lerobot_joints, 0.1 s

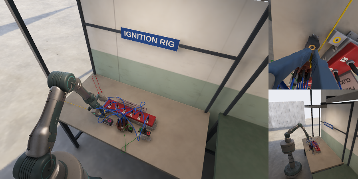R joints 5 55 102 -49 28 141, 574 -138 90, 2 -36 -93, 98 -17 9, 8. Torso joints 330. Base. Camera -141 -449 1179, 70 5 -71, 9 -100 2
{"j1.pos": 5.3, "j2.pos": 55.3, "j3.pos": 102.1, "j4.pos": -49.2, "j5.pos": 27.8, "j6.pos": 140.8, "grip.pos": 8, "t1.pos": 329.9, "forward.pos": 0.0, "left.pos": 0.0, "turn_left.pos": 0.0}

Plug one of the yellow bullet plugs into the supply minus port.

{"j1.pos": 4.8, "j2.pos": 57.3, "j3.pos": 102.4, "j4.pos": -57.3, "j5.pos": 26.1, "j6.pos": 150.4, "grip.pos": 0, "t1.pos": 329.9, "forward.pos": 0.0, "left.pos": 0.1, "turn_left.pos": 0.0}
